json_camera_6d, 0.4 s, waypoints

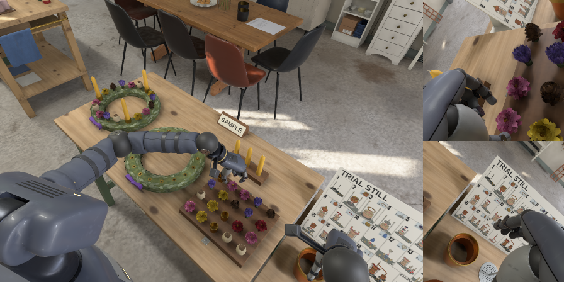R 272 286 641, -4 68 73, 65 -54 53, 96, tips 15 -12 123, 21 106 124, 4 106 125, -13 107 122, -28 104 102. L 83 149 979, -4 68 74, -100 1 -7, 27, tips 15 -17 124, 15 -76 125, 6 -44 74, -10 -40 66, -22 -39 60. Base. Camera 869, 4 -68 -73
{"right": {"position": [0.272, 0.286, 0.641], "rotation": [-0.756, -0.500, 0.423, 0.654, -0.538, 0.532], "gripper": 0.096, "thumb": [0.015, -0.012, 0.123], "index": [0.021, 0.106, 0.124], "middle": [0.004, 0.106, 0.125], "ring": [-0.013, 0.107, 0.122], "little": [-0.028, 0.104, 0.102]}, "left": {"position": [0.083, 0.149, 0.979], "rotation": [0.054, 0.736, -0.675, -0.998, 0.012, -0.066], "gripper": 0.027, "thumb": [0.015, -0.017, 0.124], "index": [0.015, -0.076, 0.125], "middle": [0.006, -0.044, 0.074], "ring": [-0.010, -0.040, 0.066], "little": [-0.022, -0.039, 0.060]}, "base": [0.000, 0.000, 0.000]}

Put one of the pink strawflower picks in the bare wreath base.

{"right": {"position": [0.272, 0.285, 0.641], "rotation": [-0.756, -0.500, 0.423, 0.654, -0.538, 0.532], "gripper": 0.096, "thumb": [0.015, -0.012, 0.123], "index": [0.021, 0.106, 0.124], "middle": [0.004, 0.106, 0.125], "ring": [-0.013, 0.107, 0.122], "little": [-0.028, 0.104, 0.102]}, "left": {"position": [0.082, 0.169, 1.000], "rotation": [0.054, 0.736, -0.675, -0.998, 0.013, -0.065], "gripper": 0.020, "thumb": [0.015, -0.025, 0.124], "index": [0.015, -0.069, 0.125], "middle": [0.006, -0.043, 0.074], "ring": [-0.010, -0.040, 0.065], "little": [-0.021, -0.039, 0.059]}, "base": [0.000, 0.000, 0.000]}
